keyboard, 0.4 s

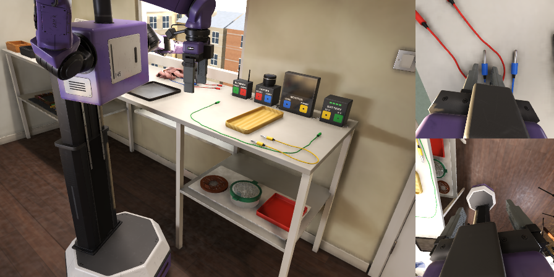R -23 243 845, 0 100 0, -32 0 -95, 94. L -60 517 1841, 18 92 -34, -89 0 -46, 30. Base. Camera 537, 2 45 89, 100 -5 0

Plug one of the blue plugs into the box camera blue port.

L> f2
